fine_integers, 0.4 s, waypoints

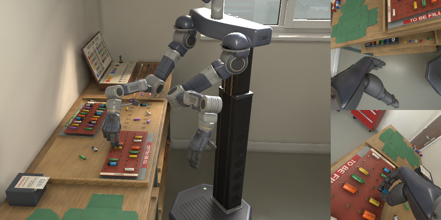R 598 45 86, -1 -1 -100, 53 85 -1, 13, tips 15 31 124, 24 60 126, 6 59 125, -10 41 59, -22 40 54. L 342 381 134, -42 0 -91, -91 0 42, 96, tips 15 12 123, 21 -106 124, 4 -106 125, -13 -107 122, -28 -104 102. Base. Camera 1062 1412 965, -42 -79 -44, -88 47 -1
59830,4494,8638,-8643,-30142,142,1269,1497,3148,12450,2400,5954,12589,589,5880,12549,-981,4072,5913,-2158,4030,5358,34222,38089,13359,19804,-19793,-4413,9600,1505,1198,12309,2111,-10565,12424,400,-10618,12530,-1255,-10691,12154,-2815,-10436,10223,0,0,0

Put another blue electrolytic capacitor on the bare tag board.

60087,4671,7145,-8790,-30173,83,19,1603,3920,12301,2364,5544,12498,571,5526,12405,-994,4044,5969,-2110,3978,5406,34238,38060,13364,19812,-19795,-4419,9600,1501,1196,12309,2112,-10564,12424,400,-10617,12530,-1257,-10691,12154,-2816,-10435,10223,2,-3,-2
